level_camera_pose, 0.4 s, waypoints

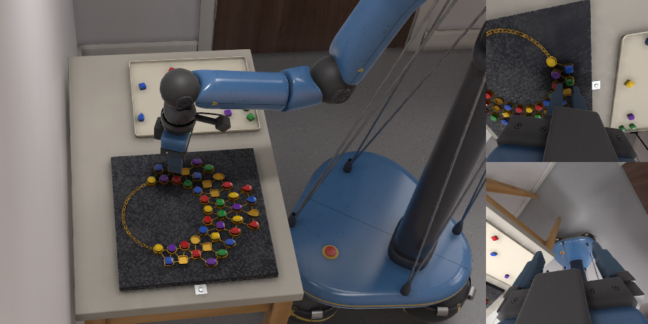R 83 1246 1545, 0 100 0, 44 0 90, 94. L -19 1335 1037, 0 100 0, 19 0 98, 19. Base. Camera 1387, 7 79 62, 100 -9 0
R521812636500600500544500590094 L495834509500600500519500598019 B500500500

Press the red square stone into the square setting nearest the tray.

L493833531500600500544500590026
